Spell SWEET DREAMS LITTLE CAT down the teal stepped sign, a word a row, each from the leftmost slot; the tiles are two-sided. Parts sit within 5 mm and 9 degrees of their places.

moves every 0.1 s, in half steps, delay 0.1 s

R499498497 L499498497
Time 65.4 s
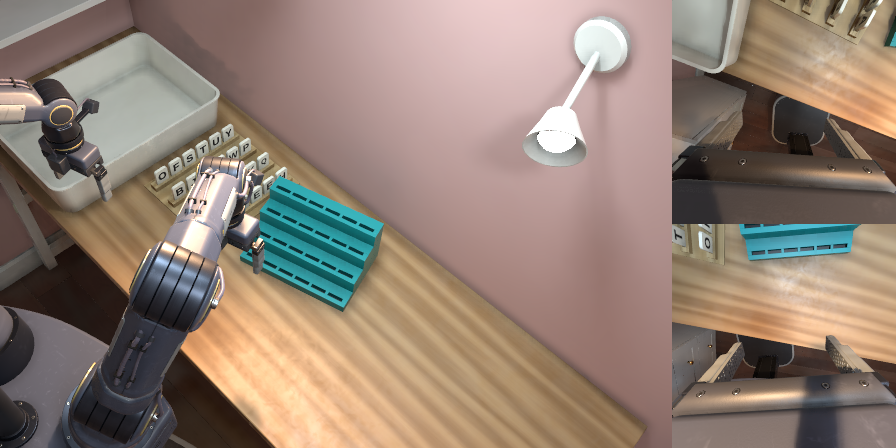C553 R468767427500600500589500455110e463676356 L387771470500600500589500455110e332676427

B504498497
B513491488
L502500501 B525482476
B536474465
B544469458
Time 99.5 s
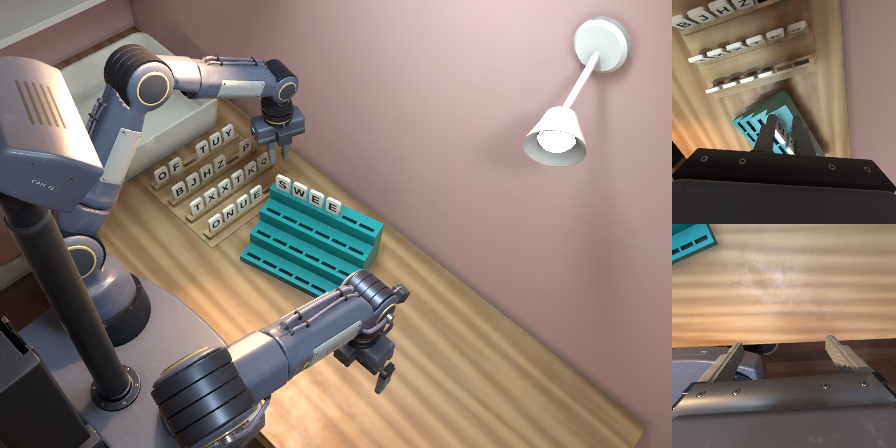C553 R526767373500600500575500434110e476677321 L480787513500600500595500530021e426692470

L396540577500582500500
L399544576500582500500
L401550575502580501500
L401556575502578501500
L404564573500572500500
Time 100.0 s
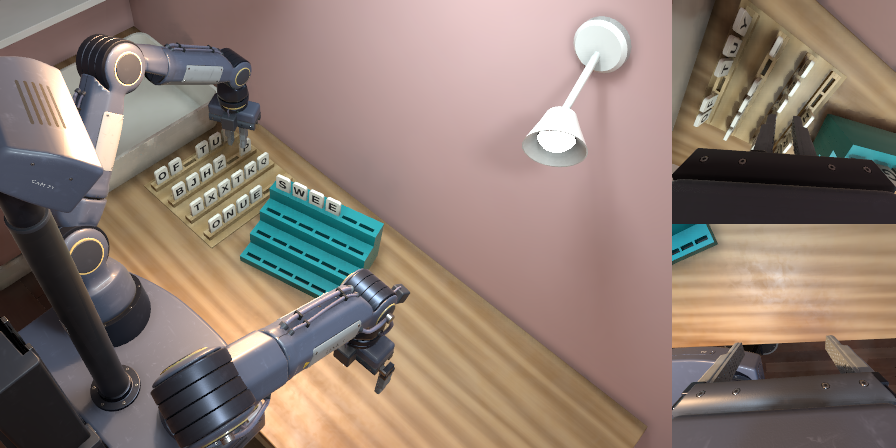C553 R526767373500600500575500434110e476677321 L455799533500600500592500460021e411698483

L405568572500564500500
L413566566500544500500
L424562557502526501500
L447546539
L469526523503504499500
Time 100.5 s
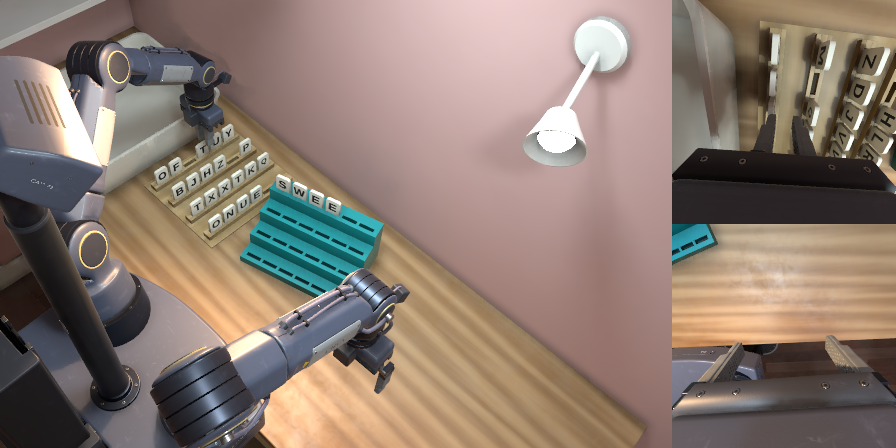C553 R526767373500600500575500434110e476677321 L434815549500600499573500431021e402711494

L486510510
L495502503500500500500
L501498498
hold
hold
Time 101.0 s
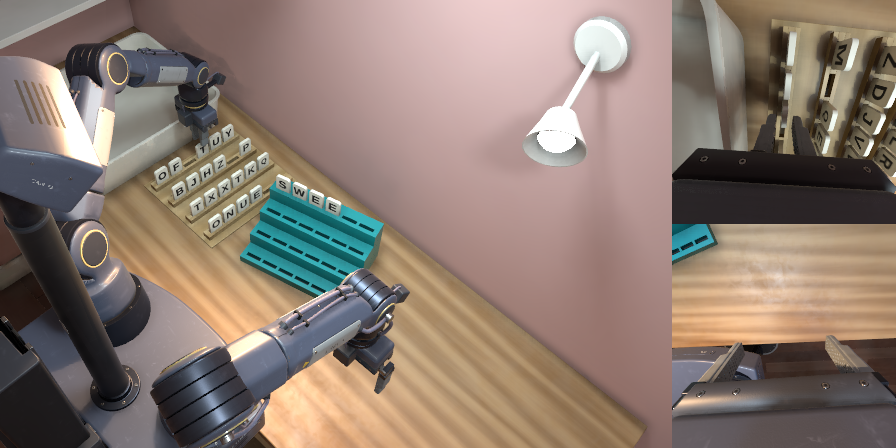C553 R526767373500600500575500434110e476677321 L433817550500600500573500431021e402712494

hold
hold
L501498496
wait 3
L500510500
L500520500
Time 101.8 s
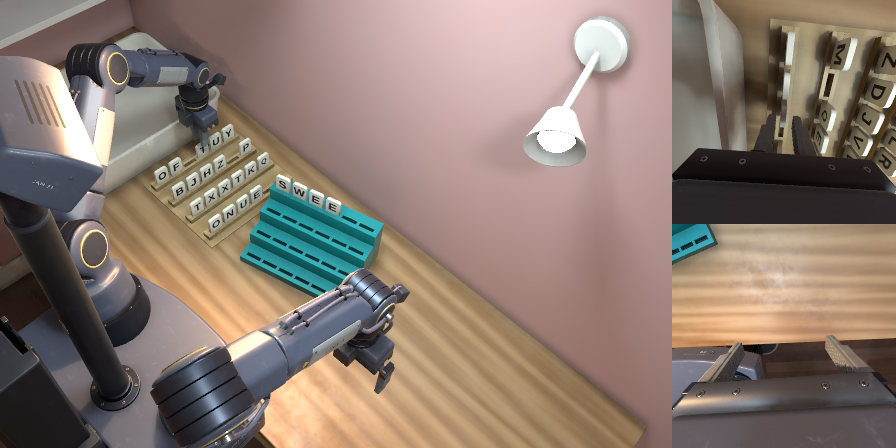C553 R526767373500600500575500434110e476677321 L433817550500600500573500431021e402712495

L498530499
L498528499
L498524499
L498514499500500500479
L498506499
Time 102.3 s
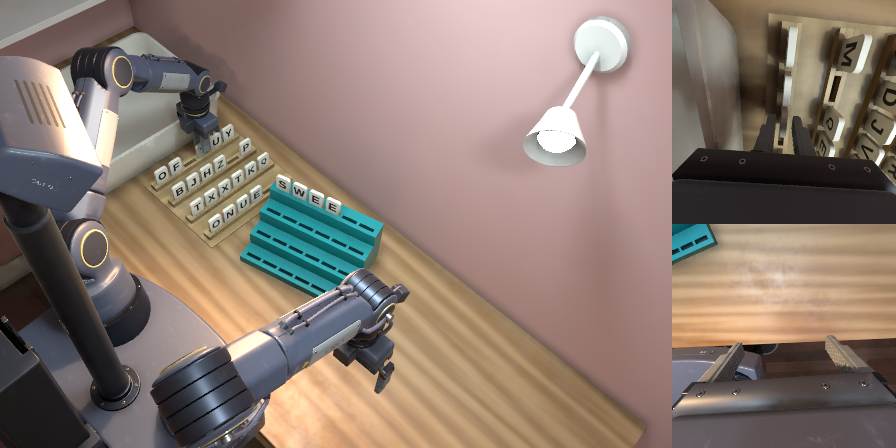C553 R526767373500600500575500434110e476677321 L433824550500600500573500431021e403716497

hold
hold
hold
hold
L501496498
L501482498
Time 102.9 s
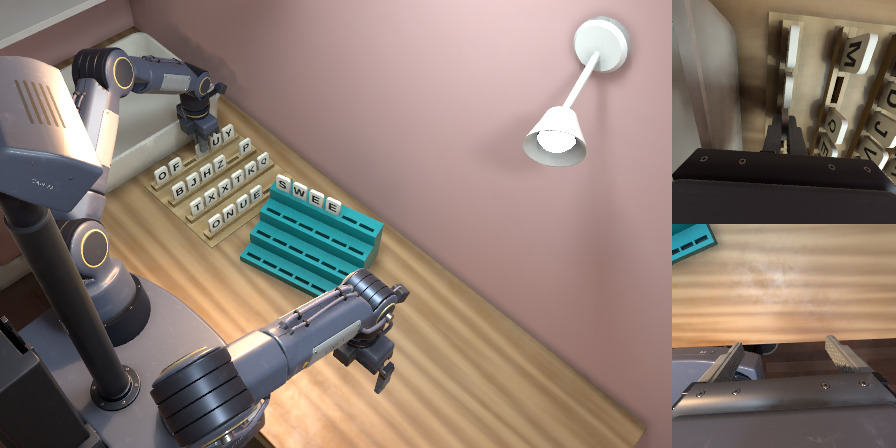C553 R526767373500600500575500434110e476677321 L433824550500600500573500431006e403716497

L504462495
L516436484
L535418472500502500500
L559412454500508500500
L580418438500516500500
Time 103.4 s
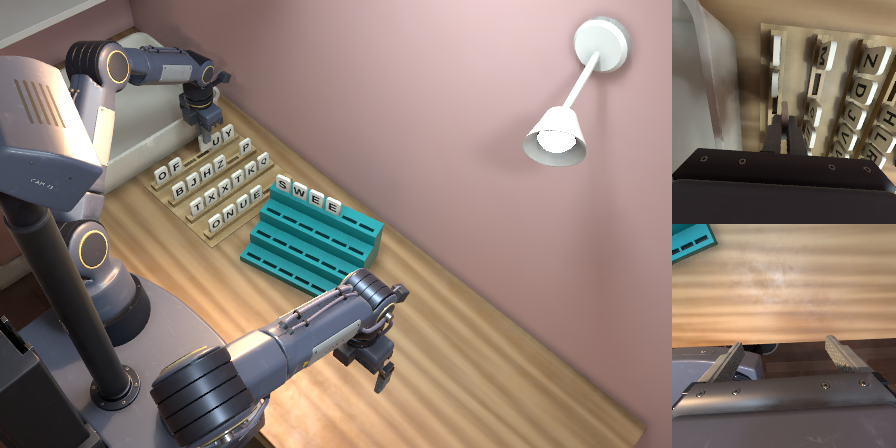C553 R526767373500600500575500434110e476677321 L439809545500600500571500430006e404706490

L591424429500528500500e521456463
L594428426500538500500e520466466
L592434427500544500500e524474472
L597438425500548500500
L599442423500550500500
